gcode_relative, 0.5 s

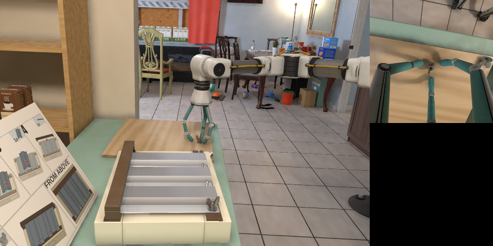R 682 -287 29, 0 0 -100, 18 98 0, 44, tips 0 -29 199, 25 14 199, -25 14 199. Base. Camera 517 855 483, 18 -93 -32, -98 -21 4

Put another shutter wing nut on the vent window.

G91 G1 X-0.8 Y-1.3 Z-1.7 A0.0 B0.0 C0.0 S33.0
M100 (thumb) 0.0 8.2 0.0
M100 (index) -7.3 -4.2 -0.1
M100 (middle) 7.2 -3.9 0.1
